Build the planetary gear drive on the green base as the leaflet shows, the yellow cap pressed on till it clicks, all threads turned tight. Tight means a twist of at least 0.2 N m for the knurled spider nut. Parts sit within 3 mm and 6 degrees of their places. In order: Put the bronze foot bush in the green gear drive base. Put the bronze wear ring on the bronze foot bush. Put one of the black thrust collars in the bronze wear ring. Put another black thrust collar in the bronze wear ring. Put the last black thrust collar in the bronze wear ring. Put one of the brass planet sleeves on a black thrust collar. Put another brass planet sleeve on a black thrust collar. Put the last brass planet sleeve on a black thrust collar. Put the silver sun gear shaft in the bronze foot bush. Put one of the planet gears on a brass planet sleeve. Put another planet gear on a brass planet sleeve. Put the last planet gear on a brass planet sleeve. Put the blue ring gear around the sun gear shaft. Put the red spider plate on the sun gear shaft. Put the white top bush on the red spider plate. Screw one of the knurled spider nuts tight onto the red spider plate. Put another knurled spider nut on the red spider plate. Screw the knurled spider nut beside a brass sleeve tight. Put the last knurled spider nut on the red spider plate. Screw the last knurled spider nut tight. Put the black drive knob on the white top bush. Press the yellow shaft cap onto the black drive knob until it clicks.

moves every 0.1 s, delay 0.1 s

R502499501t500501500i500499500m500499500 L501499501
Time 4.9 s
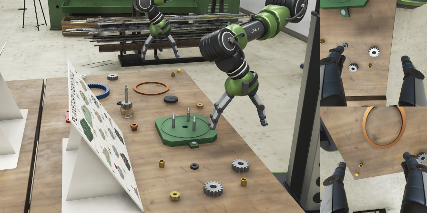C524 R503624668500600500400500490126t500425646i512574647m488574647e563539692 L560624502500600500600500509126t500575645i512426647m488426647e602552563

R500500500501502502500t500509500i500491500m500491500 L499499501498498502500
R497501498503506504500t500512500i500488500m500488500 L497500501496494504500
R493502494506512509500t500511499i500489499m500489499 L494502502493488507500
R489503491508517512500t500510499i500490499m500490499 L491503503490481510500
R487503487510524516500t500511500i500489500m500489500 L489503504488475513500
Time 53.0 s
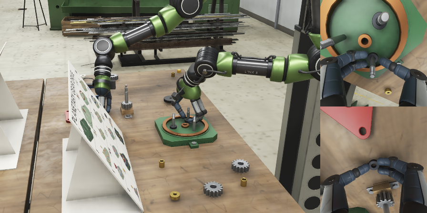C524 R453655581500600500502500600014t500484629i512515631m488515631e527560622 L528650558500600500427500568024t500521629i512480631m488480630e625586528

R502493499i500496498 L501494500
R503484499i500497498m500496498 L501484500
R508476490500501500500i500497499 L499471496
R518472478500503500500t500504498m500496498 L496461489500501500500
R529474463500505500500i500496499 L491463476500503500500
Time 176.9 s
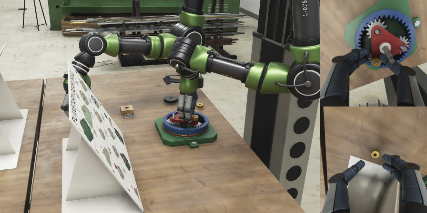C524 R440640546506600493575500566040t500471646i512528647m488528647e528588598 L528636540500600501537499593029t500525646i512480646m488479646e603586494

L525501487m500499500
L525501499t500493499
L522501516t500491498
L509500525t500493498
L495500523t500499500
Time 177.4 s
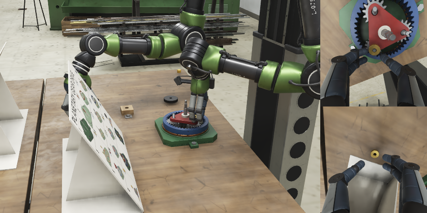C524 R440640545505600493575500566040t500471646i512528647m488528647e528588598 L537636542500600500537500593029t500522645i512473647m488479646e608584489

L483500518
L478500513i500511498
L477499499t500501500i500513498
L478500483i500510498m500509499
L492500477i500502500m500511499
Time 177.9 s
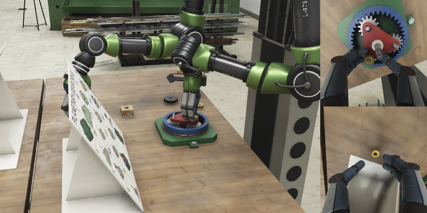C524 R440640546505600493575500566040t500471646i512528647m488528647e528588598 L529636543500600500537500593028t500523645i512480646m488475647e602587493

L507500481i500498500m500504499
L519500486i500497501m500501500
L525501487m500499500
L526501499t500493499
L522501516t500490499
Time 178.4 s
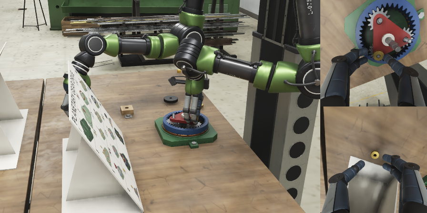C524 R440640546505600493575500566040t500471646i512528647m488528647e528588598 L534636538500600500537500593031t500527646i512478647m488479646e609585492

L509500525t500493499m500499500
L495499523t500499500
L490499516
L493500510t500502500i500511498
Li500513497
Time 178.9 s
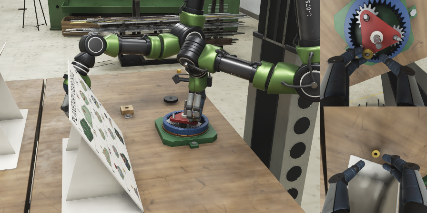C524 R440640545505600493575500566040t500471646i512528647m488528647e528588598 L535637544500600499537501593034t500522646i512468649m488475647e605585490

Li500515496
Li500517496m500505500
Li500519495m500506499
L496499506i500520495
L488499508i500522494m500506499
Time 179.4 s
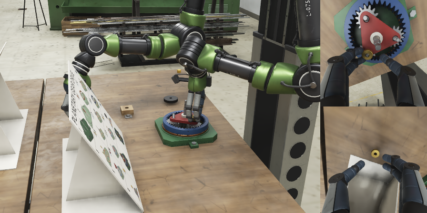C524 R440640545505600493575500566040t500471646i512528647m488528647e528588598 L535637544500600499537501593034t500523645i512469648m488475647e605586490

L482499505i500523494m500507499
L478499492i500522493m500510498
L484500480m500513497
L499500479i500494502m500511497
L514500483i500487505m500501500
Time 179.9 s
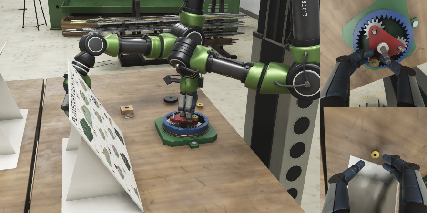C524 R440640546506600493575500566040t500471646i512528647m488528647e528588598 L528637540500600500537500593020t500524646i512491642m488482645e603586494

L522500486i500487505m500496501
L526501491
L525501507t500492499
L517500522t500491498
L502500525t500496499
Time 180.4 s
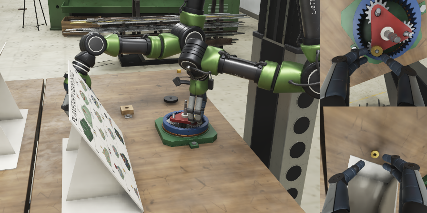C524 R440640546505600493575500566040t500471646i512528647m488528647e528588598 L537637540500600500537500593028t500523646i512477647m488479646e609584490

L488499521t500499500
L479499516t500501500i500508498
L477499507i500512497
L475498492t500501500i500513497
L483499480m500509498
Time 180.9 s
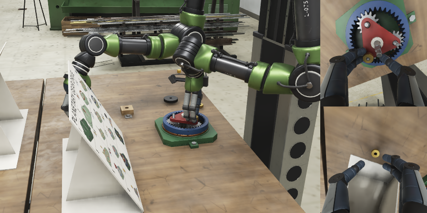C524 R440640545505600493575500566040t500471646i512528647m488528647e528588598 L530637544500600500537500593030t500523645i512479646m488473647e602587493

L499500478i500501500m500507498
L514500483i500498501m500502500
L522500487i500497501
L523501490m500499501
L512501503t500492498
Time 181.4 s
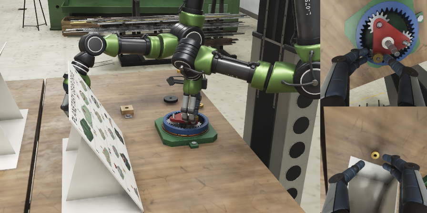C524 R440640546506600493575500566040t500471646i512528647m488528647e528588598 L533637538500600500537500593034t500530647i512479646m488478647e608585493

L500501514500495500500t500490498
L495501515500479500500t500492499
L496501509500464500500
L499500504500456500500
L501500501500459500500
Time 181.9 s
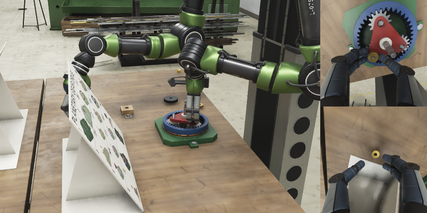C524 R440640546506600493575500566040t500471646i512528647m488528647e528588598 L532637541501600500505500600024t500520645i512478647m488478647e610584489

L502500500500473501500
Lt500503500
hold
Lt500503501
Lt500503501
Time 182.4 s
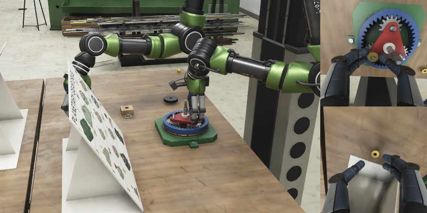C524 R440640546506600493575500566040t500471646i512528647m488528647e528588598 L532637541500600500481500598026t500522645i512478647m488478647e613582486

L501500501t500500501i500502500m500503500
Lt500496500i500505500m500506500
Lt500495500
Lt500495500i500505500m500506500
Lt500495500i500500499m500501499
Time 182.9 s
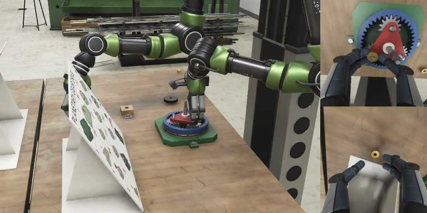C524 R440640546505600493575500566040t500471646i512528647m488528647e528588598 L532637542500600500481500598019t500518646i512482647m488482648e613582486

Lt500494497i500505498m500507497
Lt500486494i500512496m500513495
Lt500479489i500518493m500519492
hold
R501503501499501499500 L501500500500507500500t500480491i500516494m500518493
R501508501498503498500 L501500500500516500500
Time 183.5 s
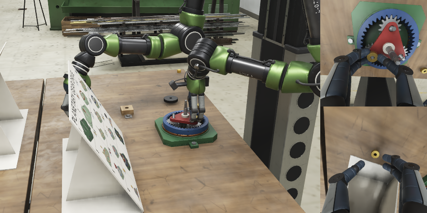C524 R440640546506600493575500566040t500471646i512528647m488528647e528588598 L532637542500600500483500599016t500516644i512484646m488483646e613583487

R501513502497505497500 L501500500500523500500
R501517502496507497500 L501500500500526500500
R501519502496505497500 L501500500500527500500
R501520501 L501500500500527500500
R501517501 L501499500500527500500
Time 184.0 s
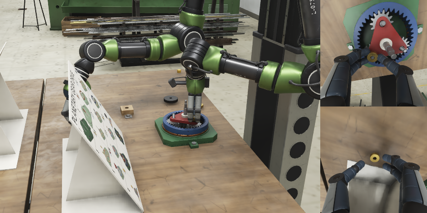C524 R440647546510599488580500560040t500471646i512528647m488528647e528588598 L533637542500600500519500598016t500516644i512483646m488483646e609585490

R501514500 L501499500500527500500
R501509500 L501499500500528500500
R501504500 L501500500500527500500
L500500500500520499500
L499500501501512499500i500519492m500515494
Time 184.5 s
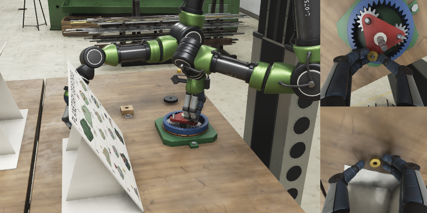C524 R440651546510599488580500560040t500471646i512528646m488528647e527587598 L533637541500600499554501584016t500516644i512481647m488486646e603586493

hold
Li500521492m500513495
L498500502500501500500
Ri500499501
hold
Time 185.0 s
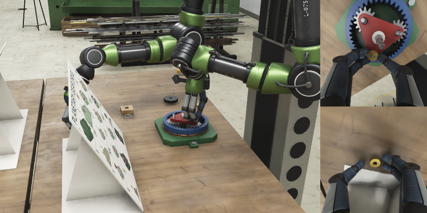C524 R440651546510599488580500560040t500471646i512528646m488528647e527587598 L534637541500600500557500582016t500516644i512481646m488486646e602587493

Lt500488495i500513496m500507497
Lt500498499i500502499m500501499
Lt500501500i500499500m500499500
Lt500502500i500497500m500498500
Lt500503500i500496500m500497500
Lt500503500
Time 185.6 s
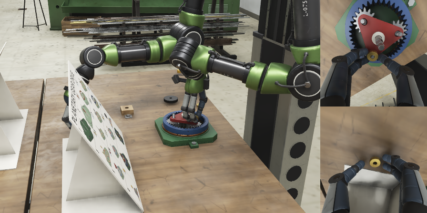C524 R440651546510599488580499560040t500471646i512528647m488528647e527587598 L533637541500600500558500582022t500519645i512478646m488482647e602587493

Li500499500m500498499
hold
L500500500500495500500
L500500500500482500500
L501500500500468500500
Ri500499500 L501500501500457500500m500498500
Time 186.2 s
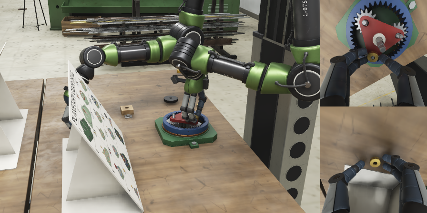C524 R440651546510599488580499560040t500471646i512528647m488528647e527587598 L533637541501600500548500588026t500521645i512477646m488480646e604586492

L500500501500452501500
L500500501500453501500
L500500500500461501500
L500500500500476501500
hold
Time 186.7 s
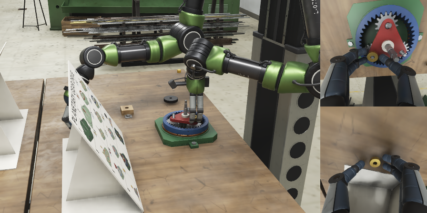C524 R440651546510599488580499560040t500471646i512528647m488528647e527587598 L533637542500600500486500599027t500521644i512477646m488479646e613583487

hold
hold
hold
Lt500497501i500505500m500503501
hold
Lt500497501i500505500m500504501
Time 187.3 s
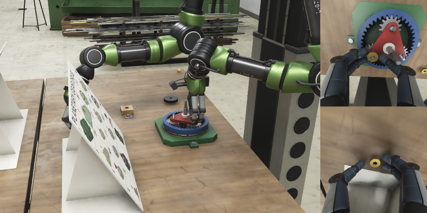C524 R440651546510599488580499560040t500471646i512528647m488528647e527587598 L532637542500600500481500598024t500520645i512479647m488480646e613582486

Lt500496500i500505500m500505500
Lt500495500i500505500m500501500
Lt500498499i500502499m500503499
Lt500490496i500508497m500509497
Lt500482492i500514494m500516494
L501500501500504500500t500479490i500517493m500518493
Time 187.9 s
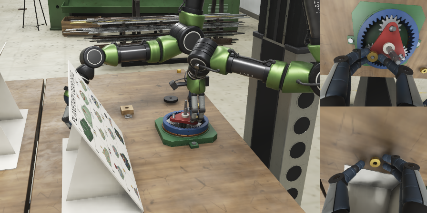C524 R440651546510599488580499560040t500471646i512528647m488528647e527587598 L532637542500600500481500598017t500517645i512483646m488483647e613582486

L501500501500512500500
L501500500500520500500
L501500500500525500500
L501500500500526500500
L501500500500527500500
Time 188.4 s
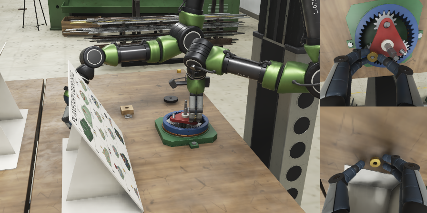C524 R440651546510599488580500560040t500471646i512528647m488528647e527587598 L533637542500600500507500600016t500516644i512483646m488484646e610584489

L500499500500527500500
L500499500500528500500
L499499501500528500500i500519493m500514494
L499499501500528500500
L498499501500524500500i500520492m500511495
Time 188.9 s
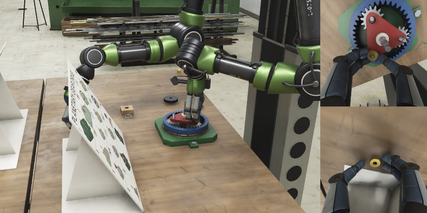C524 R440651546510599488580500560040t500471646i512528647m488528647e527587598 L534637541500600500546500589015t500516644i512481646m488487646e605586492

L498499502500516500500
hold
hold
hold
Rt500503500i500497500m500498500 Lt500484493i500519493m500508497
Rt500506500i500495500m500495500 Lt500493498i500508498m500503499
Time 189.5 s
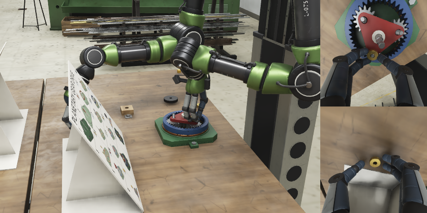C524 R440651546510599488580500560040t500471646i512528647m488528647e527587598 L534637541500600499557501582014t500516644i512480647m488488645e602586493

Lt500501500i500499500m500499500
Rt500506500i500495500m500495500 Lt500502500i500498500m500498500
Rt500506500i500495500m500495500 Lt500503500i500497500m500497500
Rt500506500m500495500 Lt500504500i500496500m500497500
Rt500506500i500496500m500495500 Lt500511501i500491500m500487500
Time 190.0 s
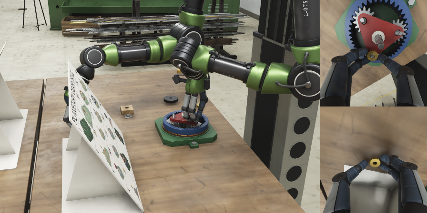C524 R440651546510599488580500560025t500480646i512523646m488521647e527587598 L533637541500600500558500582021t500519644i512477647m488483646e602587493

Rt500506500i500496500m500495500 L499500501t500519501i500483500m500479500
Rt500501500i500496501m500500499 Lt500521501i500482500m500472499
Ri500496500m500500499 Li500488500m500482500
Rt500503499i500499500m500498499 Lt500508500m500492500
Rt500508497i500497499m500494499
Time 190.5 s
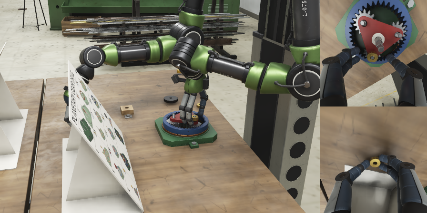C524 R440651546510599488580500560020t500482646i512520647m488520646e527587598 L533637542500600500558500582067t500542646i512458647m488457646e602587493

Rt500512495i500495498m500491498
Rt500513495i500492498m500490497
R501500501t500511496 L501499500
R501491501i500491498m500489497 L502492500
R501480500 L504484500
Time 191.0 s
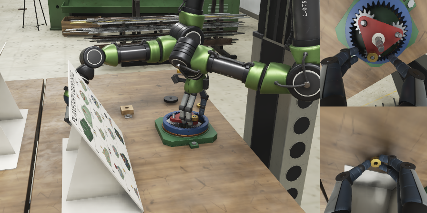C524 R440651546510599488580500560017t500486645i512520646m488519647e528588598 L533637542500600500558500582070t500544646i512458647m488456646e602587493

R503464501 L516478500500503500500
R507454503501499501500t500507498i500494498m500492498 L532478500500507500500
R520454509502494502500 L549484500500511500500
R535462517504489503500t500509497m500491497 L558490499500513500500
R551475524505484504500t500510496i500493498 L563495499500514500500
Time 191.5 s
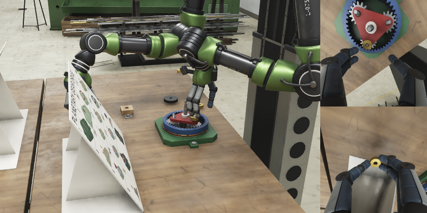C524 R443636548508599489577500563018t500485646i512520646m488519647e533588601 L544629542500600500564500576070t500544646i512458647m488456646e609584486

R559485528506480505500t500511496i500492498m500490497 L563497499500514499500
R565491525506475505500 L562498499500513499500
R567493518505469505500 L558498499501513499500
R566494505503464504500i500492497 L549498499501511499500
R562494492502460503500 L537498499501508499500
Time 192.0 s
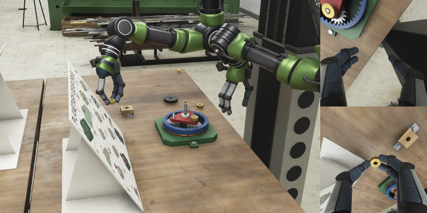C524 R469629559502600499551500586017t500485645i512520646m488519647e556588611 L570628542500600500579501562070t500544646i512458647m488456646e612576464

R556495481501458501500 L523499499500505499500
R552495475500457500500 L511499500
R551497473500457499500
R552499473499457499500
R554503477499457499500
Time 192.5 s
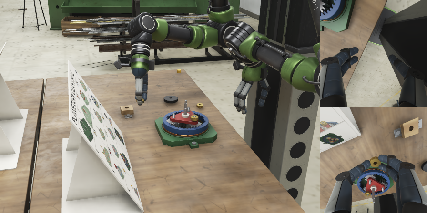C524 R493627551499600501491499600017t500485645i512519646m488519647e561586618 L578628542500600500582500557070t500544646i512458647m488456646e608575459

R557508483499458499500
R552511490500464499500
R542511495500473499500
R526508498500484499500
R513505499500492498500t500509497i500493498m500491497
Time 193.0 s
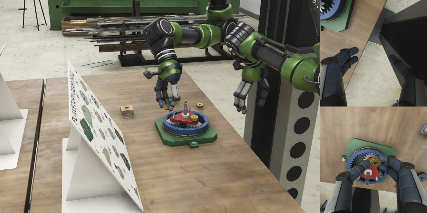C524 R514630546499600500442499581017t500485645i512519646m488519647e561585625 L578628542500600500582500557070t500544646i512458647m488456646e609575459

Rt500507498i500495499m500492498
hold
Ri500495498
Rt500508497
hold
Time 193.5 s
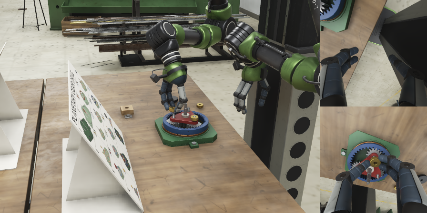C524 R516631546500600500438500579018t500484646i512520646m488519647e560585625 L578628542500600500582500557070t500544646i512458647m488456646e609575459

R501500500502500498500
R501500499504500496500
R500501499506500495500
R500501498506500494500
R500501498506500494500
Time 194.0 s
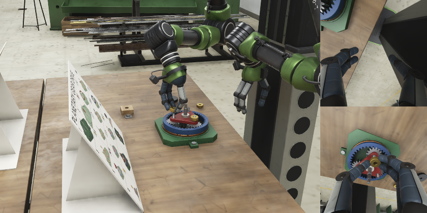C524 R516632546504600505439499579017t500485646i512520646m488519647e557586622 L578628542500600500582500557070t500544646i512458647m488456646e609575459

R500501499505500495500
R501504500
R501508501
R501510500
R500510501
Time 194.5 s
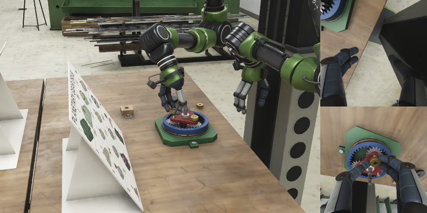C524 R517634545510599511438497579017t500485646i512520646m488519647e555587619 L578628542500600500582500557070t500544646i512458647m488456646e609575459

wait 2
Ri500494498m500491497
Rt500509497i500493498
Rt500511496i500492498m500490496
Rt500509497i500493498m500491497
Rt500504499i500497499m500497499
Rt500499500i500501500m500501500
Rt500498500i500502500m500502500
Rt500497500i500503500m500503500
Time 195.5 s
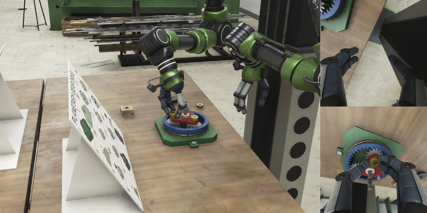C524 R517636545509599511438497579021t500482646i512521646m488520647e555587619 L578628542500600500582500557070t500544646i512458647m488456646e609575459

Rt500496500i500504500m500504500
Rm500503500
R501500500t500496500i500501500m500501500
R501500501i500498501m500499500
R502500511496499504500
R502499523490499509500
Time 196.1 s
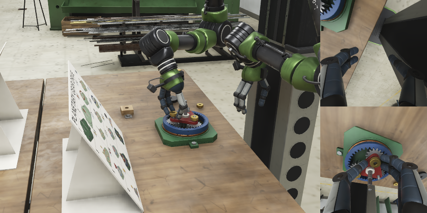C524 R517636545509599511438497579028t500477646i512523647m488523647e556587620 L578628542500600500582500557070t500544646i512458647m488456646e609575459

R499499520489499510500i500499500
R492499505
R484499492t500504499
R478500487t500506498
R487500480t500509498
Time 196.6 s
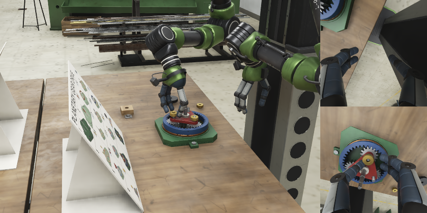C524 R515636548500600500437500578035t500470647i512522647m488522647e561585624 L579628542500600500582500557070t500544646i512458647m488456646e609575459

R503500474t500511497
R518500480t500508498
R524500494t500501500
R524500508t500497501
R523500515m500488498
